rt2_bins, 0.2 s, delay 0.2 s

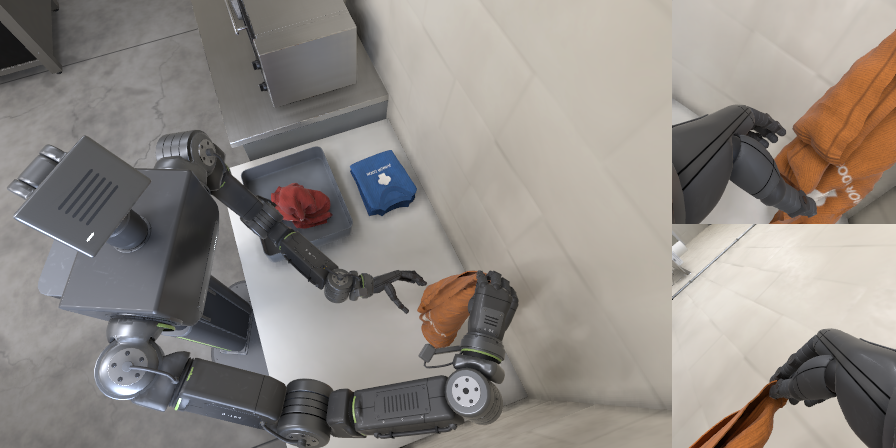R 666 -29 553, 21 74 -64, 17 62 76, 0, tips 12 34 106, 18 43 106, 2 41 107, -11 38 102, -23 40 92. L 591 6 232, 82 -50 -28, -52 -85 0, 75, tips 12 4 104, 18 -83 105, 3 -83 105, -11 -83 102, -23 -81 89. Base. Camera 450 -215 1208, -7 39 -92, 100 6 -5

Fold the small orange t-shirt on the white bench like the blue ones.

0 128 128 128 128 128 128 255 128 128 128 128 128 128 128 128 128 128 128 128 128 128 128 138 123 125 129 131 126 17 128 128 128 128 128 128 128 128 128 128 128 128 128 128 128 128 128 128
